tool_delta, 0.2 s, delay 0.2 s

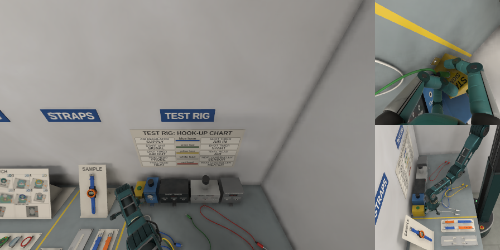R -309 836 379, 0 87 49, -1 -49 87, 33, tips 0 30 107, 21 12 149, -17 10 148. Base. Head 0 33. Camera 1668, 0 55 84, 100 0 0

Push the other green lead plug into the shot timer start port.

R500499491495500500502t500500500i500500503m497502504 B500500500
